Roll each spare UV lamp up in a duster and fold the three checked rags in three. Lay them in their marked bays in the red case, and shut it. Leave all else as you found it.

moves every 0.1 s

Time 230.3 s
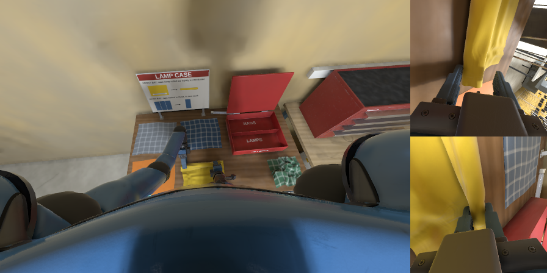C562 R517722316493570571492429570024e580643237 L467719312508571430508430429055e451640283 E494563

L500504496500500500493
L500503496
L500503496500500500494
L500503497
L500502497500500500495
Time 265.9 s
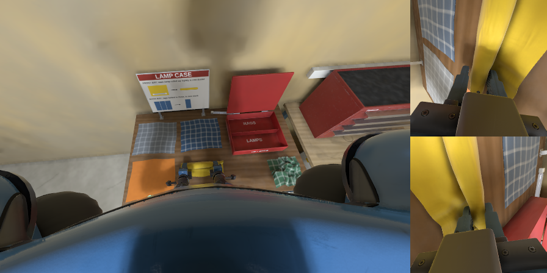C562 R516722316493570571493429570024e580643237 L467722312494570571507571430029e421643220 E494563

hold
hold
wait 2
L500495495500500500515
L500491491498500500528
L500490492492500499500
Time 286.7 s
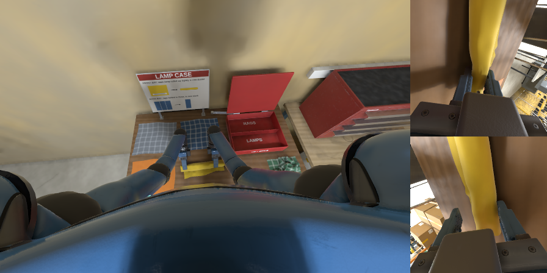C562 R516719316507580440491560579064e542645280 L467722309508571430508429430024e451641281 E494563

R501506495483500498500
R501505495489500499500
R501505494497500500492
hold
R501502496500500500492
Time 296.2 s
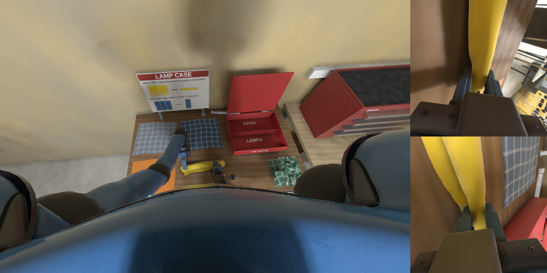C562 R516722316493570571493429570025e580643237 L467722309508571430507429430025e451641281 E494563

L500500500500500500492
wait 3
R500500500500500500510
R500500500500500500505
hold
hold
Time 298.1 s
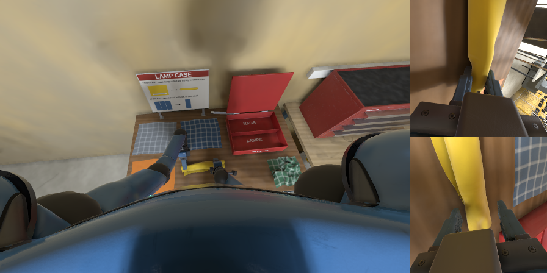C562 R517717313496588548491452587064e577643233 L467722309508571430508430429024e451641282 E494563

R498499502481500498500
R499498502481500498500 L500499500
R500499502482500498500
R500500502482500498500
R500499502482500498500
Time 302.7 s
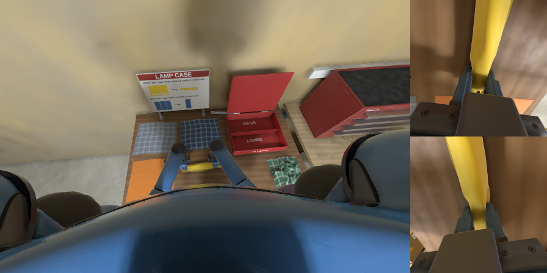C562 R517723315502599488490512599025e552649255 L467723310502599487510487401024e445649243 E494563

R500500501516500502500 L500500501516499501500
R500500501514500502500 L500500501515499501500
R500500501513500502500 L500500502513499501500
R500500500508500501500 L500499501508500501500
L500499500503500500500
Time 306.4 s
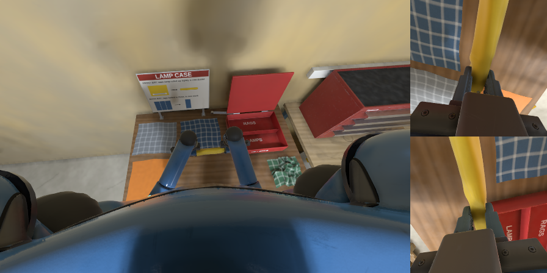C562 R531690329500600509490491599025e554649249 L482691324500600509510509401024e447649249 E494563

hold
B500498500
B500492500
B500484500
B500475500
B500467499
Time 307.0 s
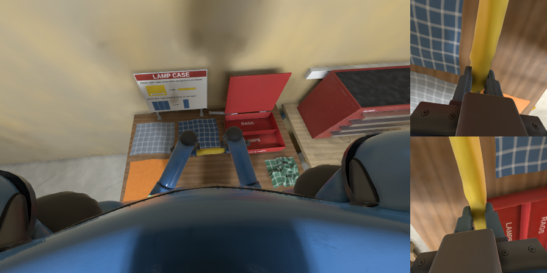C562 R532690329500600509490491599025e556649249 L483691324501600509510509401024e449649249 E494563

B500460499
B499455499
B499451500
B500449500
B500447500
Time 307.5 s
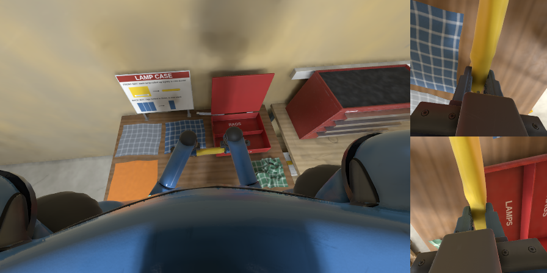C562 R531690329500600509490491599025e554649249 L482690324500600509510509401024e447649249 E494563

B500446499
B500447499
B500449499
B500453500
B500458500
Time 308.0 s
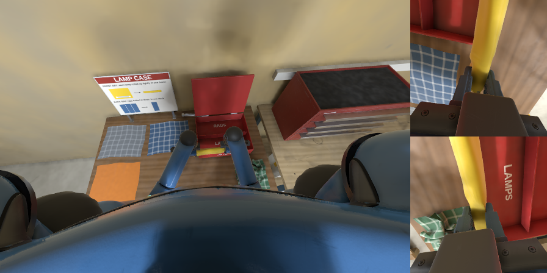C562 R531691329499600509490491599025e553649249 L481691324500600509510509401024e446649248 E494563

B500463499
B499470499
B500478500
B500486500
hold
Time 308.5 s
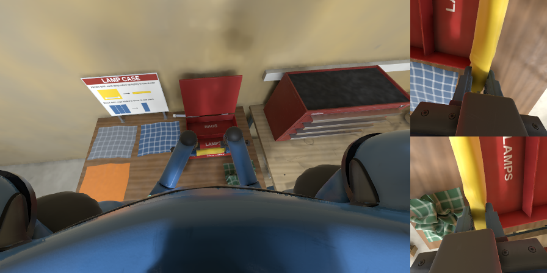C562 R531691329499600509490491599025e553649249 L481690324500600509510509401024e446649249 E494563

hold
hold
hold
hold
hold
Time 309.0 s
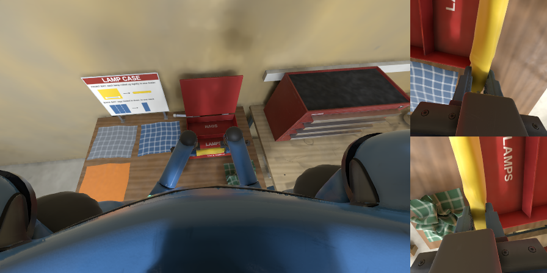C562 R532690329500600509490491599025e555649249 L482691324501600509510509401024e448649249 E494563

R502500500 L502500500500500500500 B500500500
hold
hold
R501500506 L501500506
R505500513 L505500512
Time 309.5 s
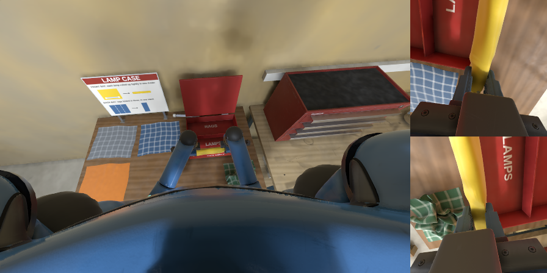C562 R532691330500600509490491599025e554649250 L482691326501600509510509401024e448649250 E494563

R508501516 L508501516
R509502517 L509502517
R509503517 L509502516
R507503516 L507503516500499500500
R506503514 L506504514
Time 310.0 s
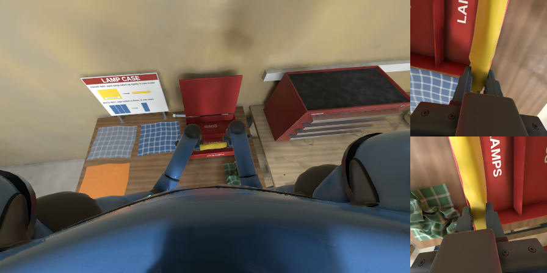C562 R536692339499600509490491599025e551649257 L486692334500600509510509401024e452648258 E494563

R505505513 L505505512
R504507511 L504507511
R503510509 L503510509
R503515507 L503515507
R502520506 L502520506
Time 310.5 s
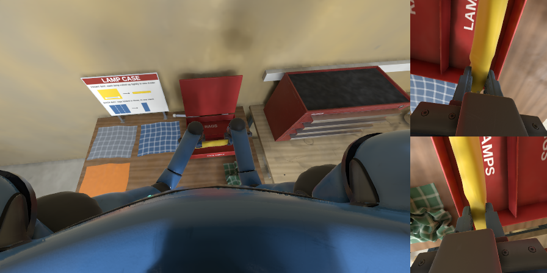C562 R538697345500600509490491599025e551649261 L489698340500600509510509401024e454646263 E494563

R501522505 L501522505
R501522505 L501523505
R500521504 L500522504
R500521503 L500520503
R500520503 L500520503
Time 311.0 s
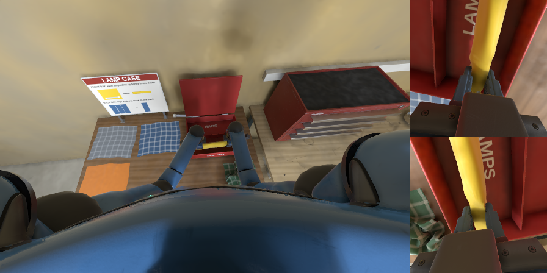C562 R539710348500600509490491599025e551649263 L489710342500600509510509401024e455646265 E494563

R500518503 L500519503
R499516504 L499516504
R499514506 L499514506
R499512509 L499512509
R499510511500500500500 L499510511
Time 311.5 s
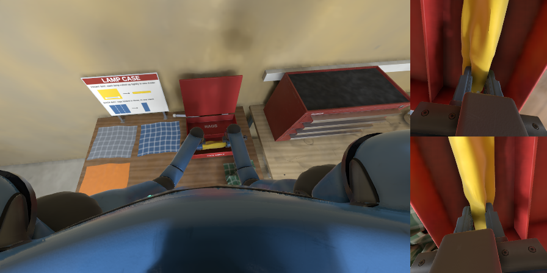C562 R538719351500600509490491599025e550648268 L489719346500600509510509401024e456645269 E494563

R499508512 L499508512
R499506511 L499506511
R499503506 L499503507
hold
hold
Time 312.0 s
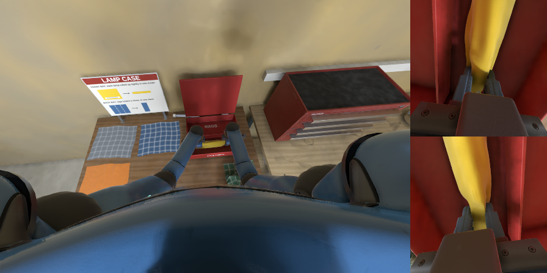C562 R538722355500600509489491599025e549647272 L488722350500600509510509401024e458643274 E494563

hold
R500500500
hold
hold
hold
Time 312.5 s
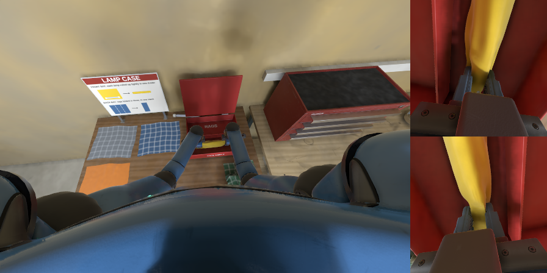C562 R538722355500600509489491599025e549647272 L488722350500600509510509401024e458643274 E494563

R500500500 L500500501
R500502502 L500502502
R500503504 L500503503
R499503505 L499503504
R499503505 L499503505
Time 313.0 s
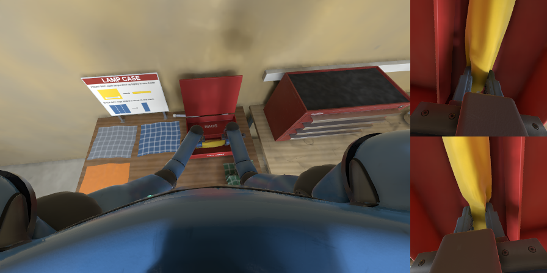C562 R538723357500600509489491599025e549647275 L488723352500600509510509401024e458642276 E494563

R500504504 L500504504
R500500500 L500500500
R500500499
hold
hold
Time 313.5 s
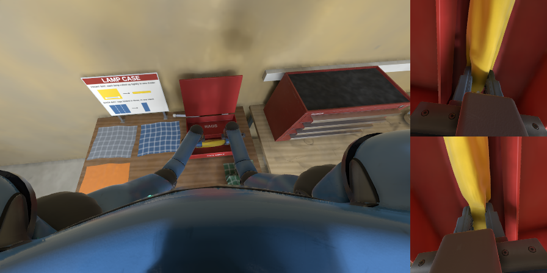C562 R538723357500600509489491599025e549647275 L488724352500600509510509401024e458642276 E494563

hold
hold
R500501499500500500517 L500500500500500500517
hold
hold
hold
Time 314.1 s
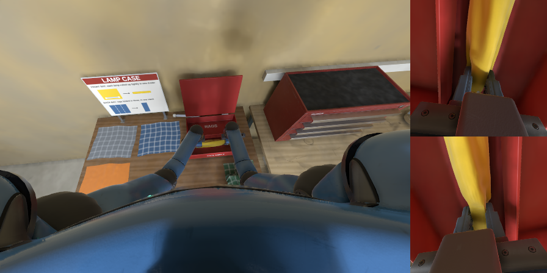C562 R538723357500600509489491599032e549647274 L488724352501600509510509401024e458642276 E494563

hold
R501500500
hold
R500500500
hold
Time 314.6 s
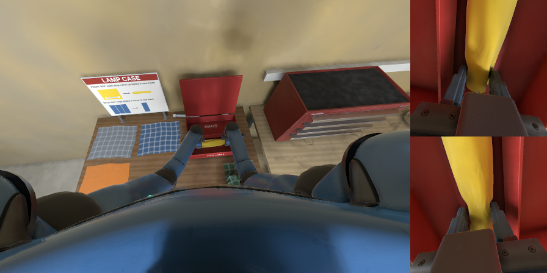C562 R538723357500600509489491599042e549647274 L488724352500600509510509401041e458642276 E494563

hold
R500492499 L501492499
R500484499500500500503 L501485498500500500503
R500479499 L500480498
R500476498500500500504 L500477498500500500504
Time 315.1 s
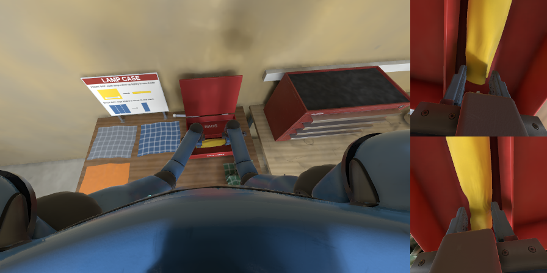C562 R538716356500600509489491599046e549647273 L488717351500600509510509401041e457643274 E494563

R500474497 L500475498
R500473496 L499474497
R501473494 L498473497
R501473492 L498473498
R501475491 L497474498
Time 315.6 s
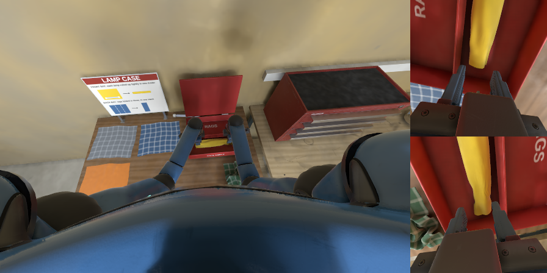C562 R538701353500600509489491599046e550648269 L487702350501600509510509401045e456644271 E494563

R501477490 L496476497
R501481490 L496480497
R501485492 L497484498
R501492496 L498491499
R500497499
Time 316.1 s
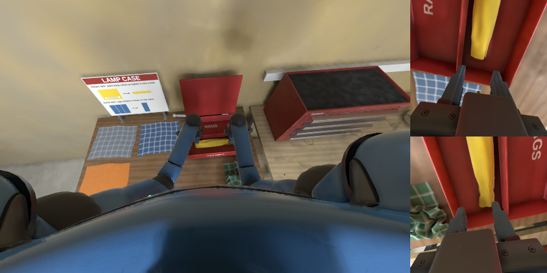C562 R539693349500600509489491599046e550648266 L486693349501600509510509401045e456644270 E494563

hold
R500500500
L499500500
L492500502
L483500504
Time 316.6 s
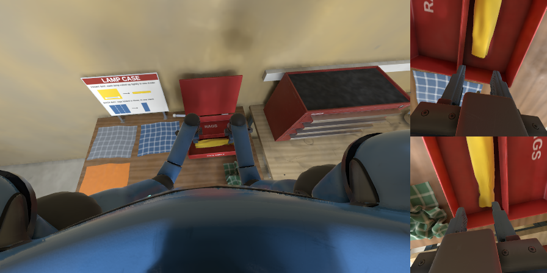C562 R539693349500600509489491599046e550648266 L483694350500600509510509401045e455644270 E494563

L477499506
L474500508
L471500510
L469500512501500501497
L468500514503501501500
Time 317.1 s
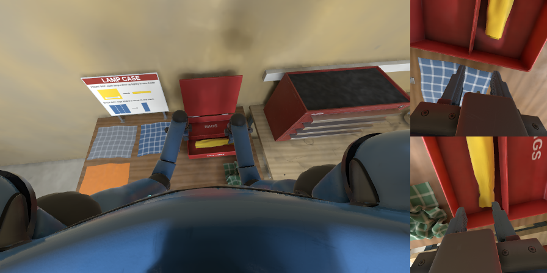C562 R539693349500600509489491599046e550648266 L468694355500599510510510401045e451644271 E494563

L468501515505501502500
L469503516506502502496
L471504517507503502495
L473504518507502502500
L476505517506502502500
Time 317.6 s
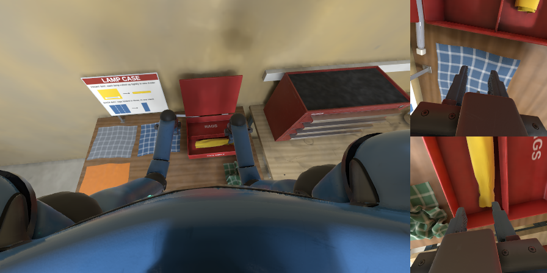C562 R539693349500600509489491599046e550648266 L451696365498598521506521403037e447644272 E494563

L480504515505502501500
L484504512504501501500
L491502508
hold
L500499500
hold
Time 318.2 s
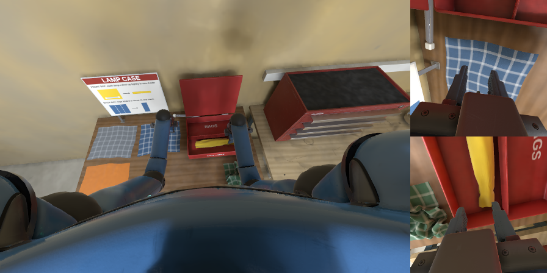C562 R539693349500600509489491599046e550648266 L446697369497597526504526403037e446644274 E494563

hold
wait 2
L498500499 B500500498
L497500499500499500500 B500501496
L496499498 B499501494
L494499498500498500500 B499502492
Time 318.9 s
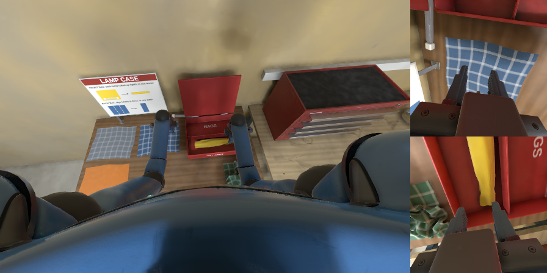C562 R539693349500600509489491599046e550648266 L444697368497597526505526404037e445644273 E494563

L492500497 B499502490
L491500496501498500500 B499503488
L490500496500497500500 B498503487
L488500495500497500500 B498503485
L487499495500497500500 B499503483
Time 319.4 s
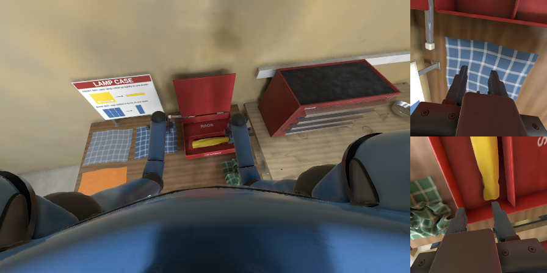C562 R539693349500600509489491599046e550648266 L439697366496596526510526404037e444645271 E494563

L487499494500496500500 B499504482
L487500495500496500500 B498504481
L485501494500496500500 B497504480
L484500492500496501500 B498504479
L484499491500496501500 B498504478
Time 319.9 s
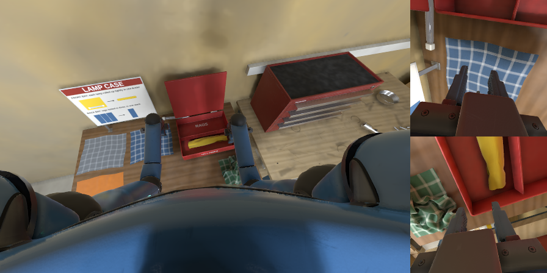C562 R539693349500600509489491599046e550648267 L431697363493596525517526405037e442645268 E494563

L484499492500496500500 B498505477
L484500492500495500500 B498505477
L484500491500495500500 B498505476
L484500490500495500500 B497505476
L484500490500495500500 B497505477
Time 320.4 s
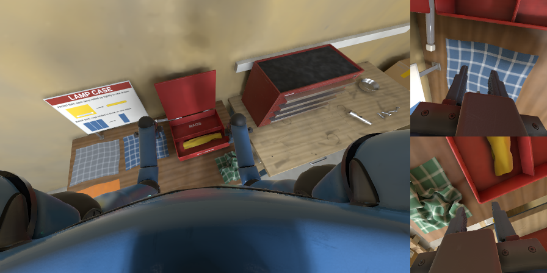C562 R539693349500600509489491599046e550648266 L422697358491596525526526407037e441646265 E494563

L484500490500496500500 B498504477
L485499490500496500500 B498504477
L486500491500496500500 B498505478
L486500491500496500500 B498505479
L487500491500496500500 B498504480
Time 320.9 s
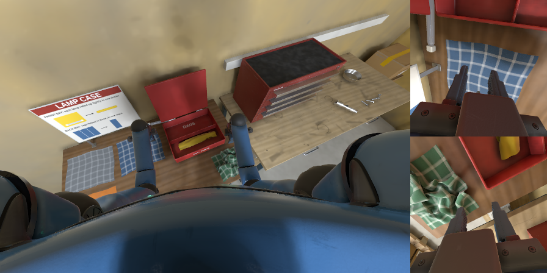C562 R539693349500600509489491599046e550648266 L413697353490596524533526409037e440647261 E494563

L487500490500496501500 B498504481
L489499491500496501500 B498504482
L490499492500497500500 B498503483
L491500493499497500500 B498503485
L492500493499497500500 B499503487
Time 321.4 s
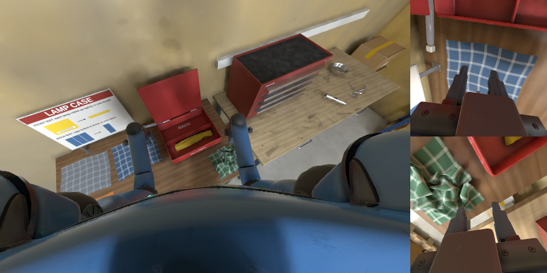C562 R539693349500600509489491599046e550648267 L408697348488597523539526412037e440648259 E494563

L493500494500498500500 B499502488
L494500495500498500500 B499502490
L496500496 B499502492
L497500497500499500500 B500501494
L497500498 B500500496
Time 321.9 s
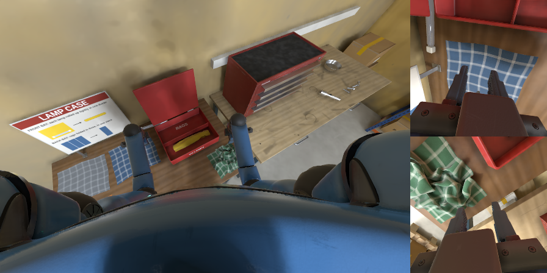C562 R539693349500600509489491599046e550648266 L405697346487597523542526413037e440648258 E494563

hold
L500500499 B499501499
L499500498 B499501498
L498499497500499500500 B500501497
L497499497 B500501496
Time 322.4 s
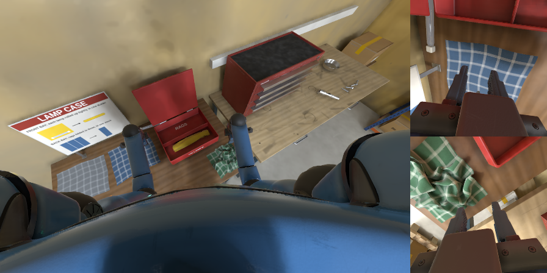C562 R539693349500600509489491599046e551648266 L404697345487597523542526413037e440648257 E494563

L496500497500499500500 B499501494
L496500497500498500500 B499501492
L495499495500498500500 B499502491
L494499494500498500500 B499502490
L493500494500498500500 B499502489
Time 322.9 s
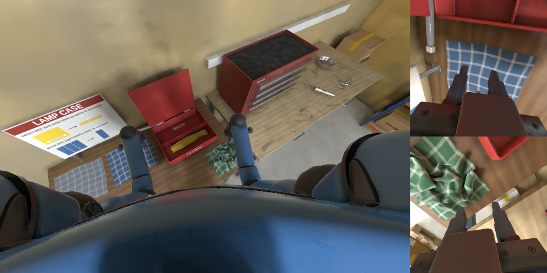C562 R539693349500600509489491599046e550648266 L401697342486597522545526415037e440648256 E494563

L493500493500498500500 B499502488
L493500492500497500500 B499503487
L492500492500497500500 B499503485
L491500491500497500500 B498503484
L491500491500497500500 B498503484
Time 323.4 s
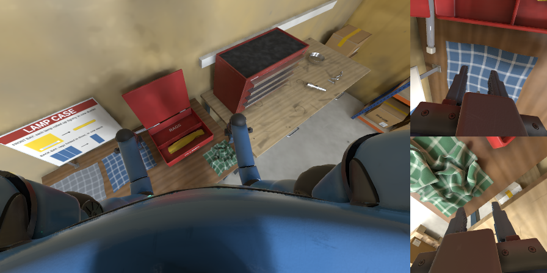C562 R539693349500600509489491599046e550648266 L397697338485597521550526417037e440648254 E494563

L492499490500497501500 B498504484
L492499490500497501500 B499504484
L490500490500496500500 B498503483
L490501490500496500500 B498503483
L492500489500497500500 B498504483
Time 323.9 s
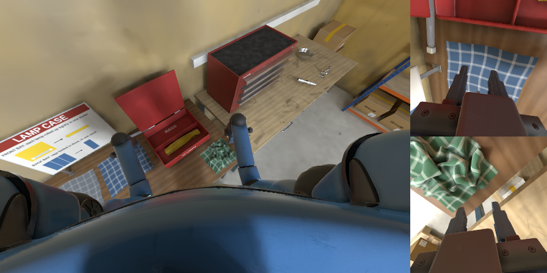C562 R539693349500600509489491599046e550648266 L392697332483596521555526421037e441649251 E494563

L492499489500497500500 B499504483
L492499489500497500500 B499503483
L492500489500497500500 B498503483
L492500490500497500500 B498503484
L493500490500497500500 B498503484
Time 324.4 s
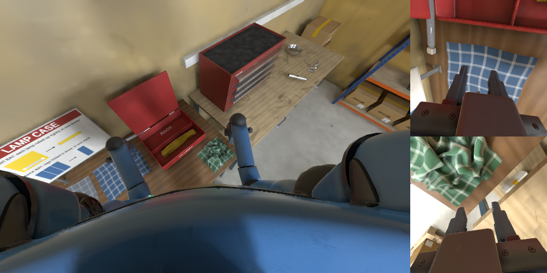C562 R539693349500600509489491599046e550648266 L387697327482596520559526424037e441649249 E494563

L494500490500497500500 B499503485
L494500491500497500500 B499503486
L494499492499497500500 B499503487
L494500493499498500500 B498503488
L495500493500498500500 B499502489
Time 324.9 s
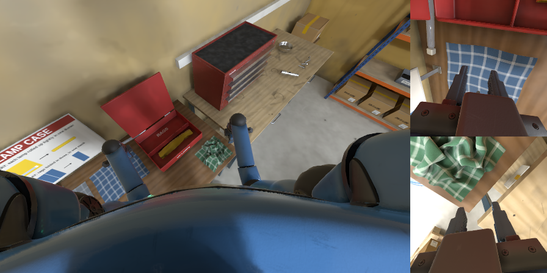C562 R539693349500600509489491599046e550648266 L384697322482597518563526427037e442649247 E494563

L496500493500498500500 B499502491
L497499495500498501500 B499502492
L498500496 B499501493
L498500496500499500500 B500501495
L498500497 B500501496
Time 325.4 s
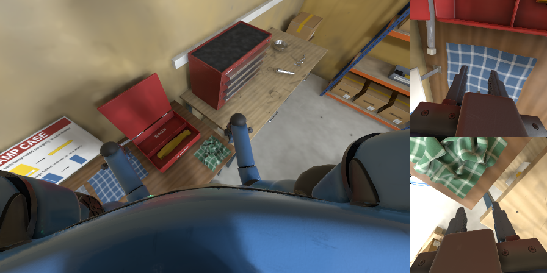C562 R539693349500600509489491599046e550648266 L382697320481596518565526429037e443649246 E494563

hold
hold
hold
hold
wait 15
R500502500 L500502500
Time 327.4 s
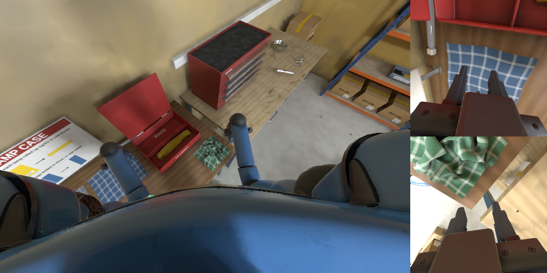C562 R539693349500600509489491599046e550648266 L382697319481596518565526429037e443649246 E494563

R500509500e500509500 L500509500e500509500
R500517500e500518500 L500517500e500518500
R500522500e500522500 L500522500e500522500
R500524500e500521499 L500524500e500521500
R500523500e500521499 L500523500e500520500
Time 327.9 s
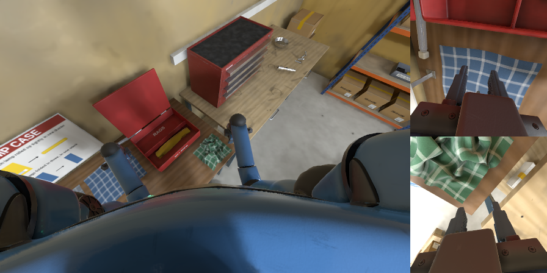C562 R539695349500600509489491599046e550648266 L382698319481596518565526429037e443649246 E494563

R500518500e500520500 L500518500e500520500
R500510500e500517501 L500510500e500517500
hold
hold
hold
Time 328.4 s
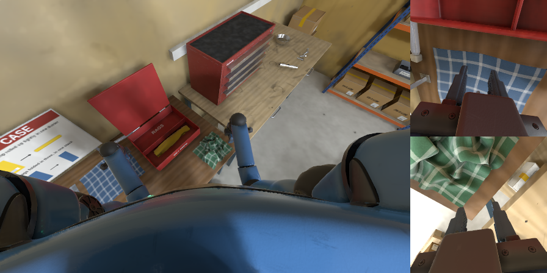C562 R539693349500600509489491599046e550648266 L382697319481596518565526429037e443649246 E494563

hold
hold
L494500503
L487500507
L483500511
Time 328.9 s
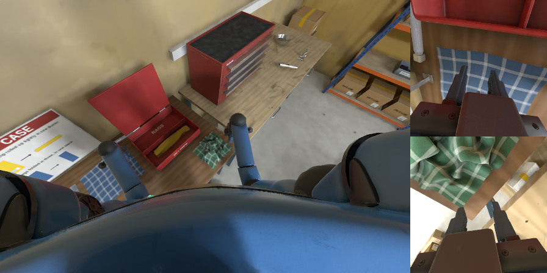C562 R539693349500600509489491599046e550648266 L379697322481596518565526429037e441649249 E494563

L480500513500499500500
L478500514
L477500516500499500500
L477500517
L477500518
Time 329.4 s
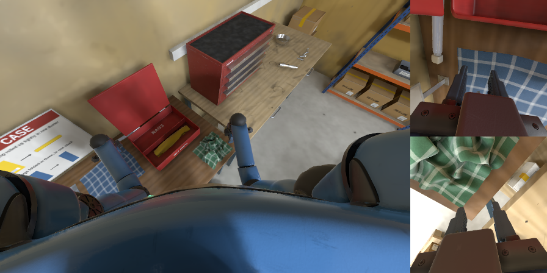C562 R539693349500600509489491599046e550648266 L366697330481597517566526430037e431647259 E494563

L477500519500499500500
L478501520
L479503520
L480504519
L482504518
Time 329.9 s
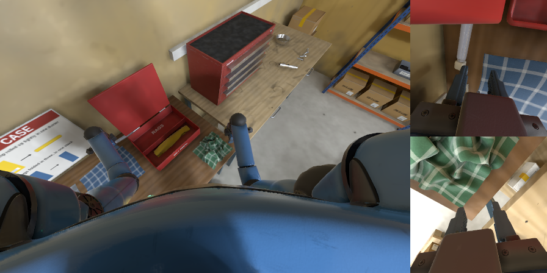C562 R539693349500600509489491599046e550648266 L354699341481597517567526430037e420641271 E494563

L484504517
L486504515
L489504512
L494502507
hold
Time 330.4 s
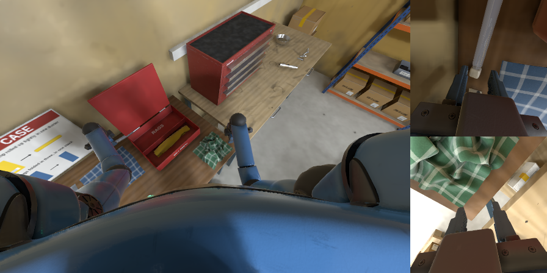C562 R539693349500600509489491599046e551648266 L349701347481597517567526430037e413636278 E494563

hold
hold
hold
hold
L499502500500501500500
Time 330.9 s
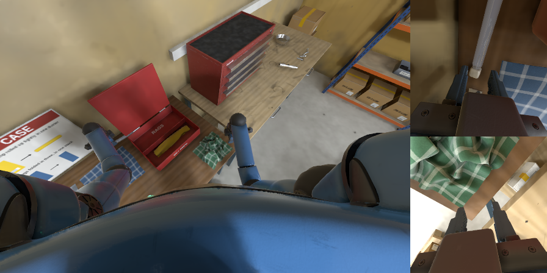C562 R539693349500600509489491599046e550648266 L349701347481597517567526430037e413636278 E494563

L498504501
L498505502500501500500
L499505501500502500500
L498504501
L498504502500501500500
